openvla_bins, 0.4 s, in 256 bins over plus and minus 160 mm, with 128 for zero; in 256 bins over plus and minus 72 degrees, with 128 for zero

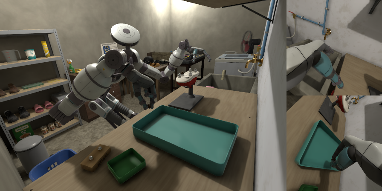R 25 44 674, 23 96 -18, 87 -12 48, 2, tips 22 41 153, 25 73 155, 9 56 79. L 532 -323 1339, 6 90 -43, -99 10 6, 119, tips 21 13 152, 30 -130 154, 6 -130 154. Camera 467, -8 -92 -37

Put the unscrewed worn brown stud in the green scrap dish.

88 183 97 121 153 128 0 128 128 128 128 128 128 128 128 128 128 128 128 128 128 128 255 128 128 128 128 128 128 128 128 128
